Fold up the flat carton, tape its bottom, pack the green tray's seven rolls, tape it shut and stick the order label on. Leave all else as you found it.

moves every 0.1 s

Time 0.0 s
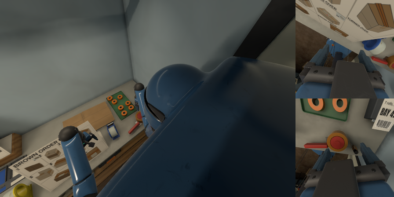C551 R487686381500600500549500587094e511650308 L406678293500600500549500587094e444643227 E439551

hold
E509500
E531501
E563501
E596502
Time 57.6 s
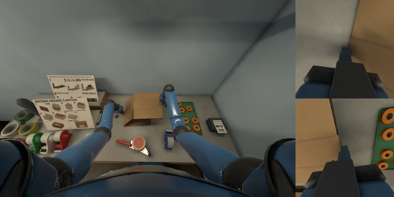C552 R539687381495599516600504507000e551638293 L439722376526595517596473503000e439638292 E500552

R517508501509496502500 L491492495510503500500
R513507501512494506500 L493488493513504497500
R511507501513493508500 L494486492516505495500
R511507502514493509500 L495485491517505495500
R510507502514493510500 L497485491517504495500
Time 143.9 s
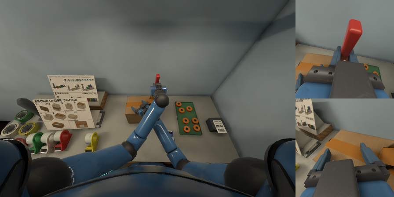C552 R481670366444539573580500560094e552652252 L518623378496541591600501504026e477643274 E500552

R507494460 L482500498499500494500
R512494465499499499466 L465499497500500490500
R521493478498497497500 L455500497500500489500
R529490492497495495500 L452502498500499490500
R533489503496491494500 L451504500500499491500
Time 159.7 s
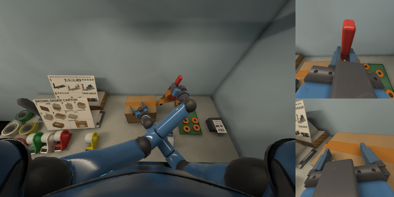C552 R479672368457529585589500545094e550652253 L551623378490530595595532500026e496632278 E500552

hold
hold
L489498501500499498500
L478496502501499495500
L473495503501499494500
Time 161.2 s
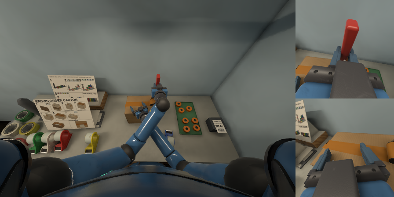C552 R479673368457529585589500545094e550652254 L518622378496531595600502504026e475644272 E500552

L491503502
hold
hold
R503503495496499498500
R502496489495496498500 L500503503
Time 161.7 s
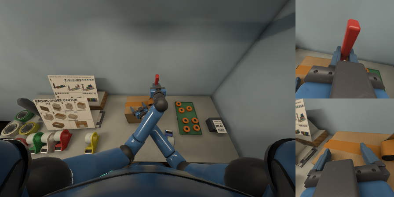C552 R479672367456531584589500546094e551652252 L517622378496531595600502504026e473645271 E500552

R501492479495492497500
R503490470496490497466 L496502501499500498500
R508492468497490497500 L480501498499500494500
R514493472498491497500 L462500497500500490500
R523493481498491495500 L452501497500500488500
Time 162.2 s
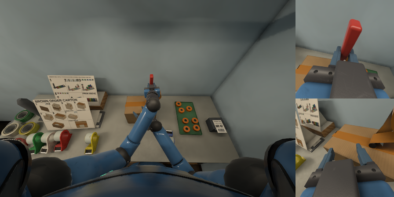C552 R485668352444540573579499561063e557653242 L506622377500531595600492503026e468647269 E500552

R530491492499491494500 L448503499500499489500
R533490504499489493500 L448505500499499490500
R536491511498486493500 L448506501499500491500
R537494515497485495500 L449507501499500492500
R538498518496484497500 L449508500499499491500
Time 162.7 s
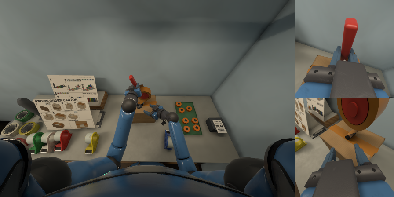C552 R504664354433549556561493579060e557653243 L479622376506530595596473503026e456651260 E500552

R540503519496483498500 L449506499500499491500
R541507520496483498500 L448505499500500491500
R540511521495484498500 L447506498500499491500
R538515522496484498500 L446506498501499491500
R532520522497484497500 L447507498501499491500
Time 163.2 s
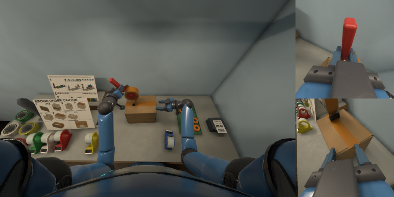C552 R525669365421554529533498594060e560650267 L451625375512528595589454502026e449652253 E500552

R525524522497484496500 L447507499500499490500
R514527520498484496500 L449509499500499489500
R504529517498484495500 L451509499500500488500
R494527511498486495500 L454512500500501486500
R486523506499490496500 L458514501501501485500
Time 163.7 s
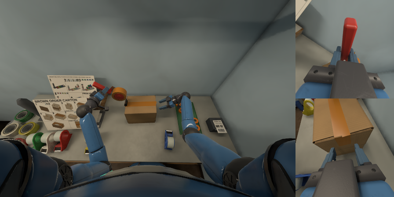C552 R528684374420560503504500600060e564638292 L424631375520524595575434501026e444652253 E500552

R483516502500494497500 L462518501501501484500
R485507500 L466521501500501483500
R491502499 L472524500500501481500
L476529499500500481500
R500500499500500500500 L481530499501500481500
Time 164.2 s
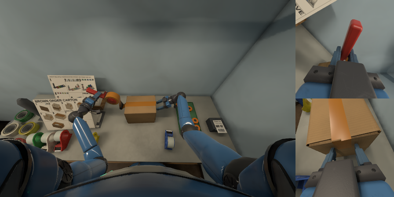C552 R523687374421561501501500600060e562636296 L409644375527517595552415500026e439651257 E500552

L485529500500500481500
L490526500500500482500
L495522499500500484500
L500518499500499486500
L503514499500500489500
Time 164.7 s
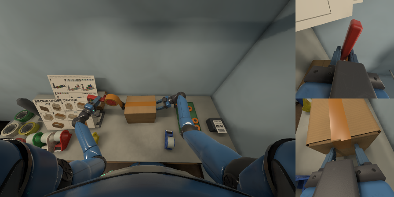C552 R523687374421561500501500600060e562636295 L405659375531507595522402500026e437651258 E500552

L504512499
L502511499500500497500
L501511499
L501511499
L501512499
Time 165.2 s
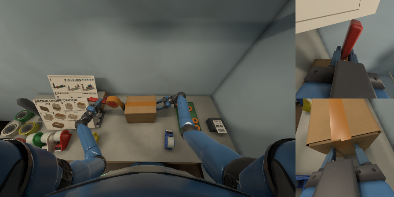C552 R523687374421561500501500600060e562636295 L405665375531506595520402500026e437651258 E500552

L501511500
hold
L502500499
hold
L501499499
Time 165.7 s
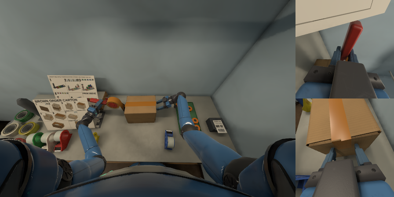C552 R523687374421561500501500600060e562636295 L405669375531506595520402500026e437651258 E500552

L502497500500500499500
L506489501498498505500
L511479502498496511500
L515473502499497513500
L517472500500499515500
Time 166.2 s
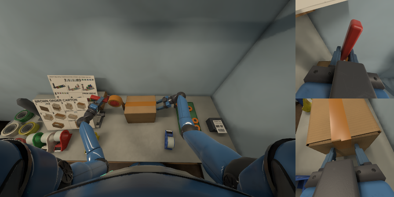C552 R523687374421561500501500600060e562636295 L410660376524515596539408504026e441652255 E500552

L519473499501500515500
L521473499501500515500
L522476499501500516500
L523478499501501516500
L524481499501501515500
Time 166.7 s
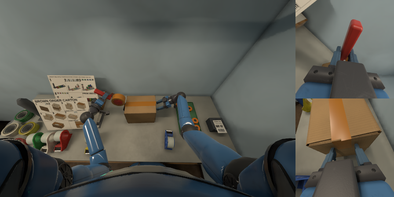C552 R523687374421561500501500600060e562636295 L422648376519521596567426504026e445653250 E500552

L524483499501500514500
L522488499501500512500
L518493499501500509500
L511497499500501504500
L503501499
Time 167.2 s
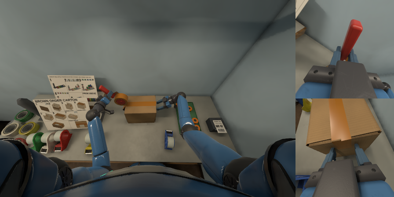C552 R523687374421562501501500600060e562636296 L430643376514523596580440503026e447653248 E500552

L488502500
L474501500499500496500
L466497501
L467497500501500497500
L479497499
